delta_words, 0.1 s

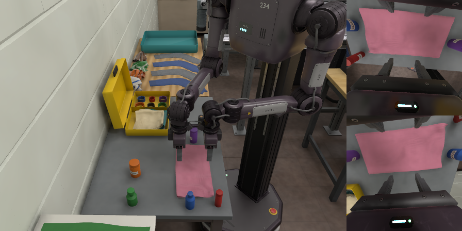R 14 801 845, 0 100 0, -2 0 -100, 60. L 134 801 842, 0 100 0, 2 0 100, 60. Base. Camera 905, -1 59 81, 100 2 0

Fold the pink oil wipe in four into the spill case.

R right 1 down 16 away 3 tipaway 0 L left 6 down 16 away 3 cw 1 B500500500
